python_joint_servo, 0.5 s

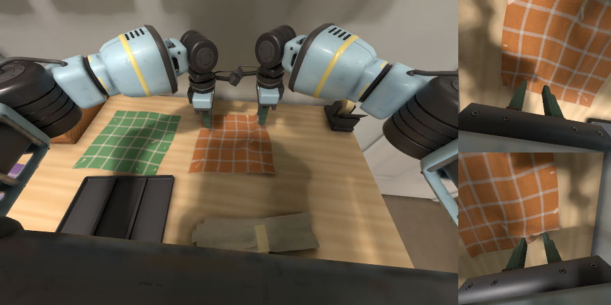R joints 120 11 -88 63 88 -91 -42, 621 -64 57, 0 0 -100, 100 6 0, 32. L joints 120 21 -89 76 89 -90 -32, 596 109 49, -1 0 -100, -100 -6 1, 32. Torso joints 339. Base. Head 5 55. Camera 208 6 429, 57 5 -82, 9 -100 0
right.servo_j([2.095, 0.189, -1.538, 1.091, 1.532, -1.588, -0.729])
right.gripper.move(0.032)
left.servo_j([2.088, 0.368, -1.555, 1.326, 1.546, -1.567, -0.553])
left.gripper.move(0.032)
torso.move(0.339)
base.move(0.000, 0.000, 0.000)
head.move(0.087, 0.961)

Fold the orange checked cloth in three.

right.servo_j([2.078, 0.149, -1.570, 0.940, 1.537, -1.545, -0.831])
left.servo_j([2.056, 0.367, -1.564, 1.326, 1.522, -1.539, -0.550])
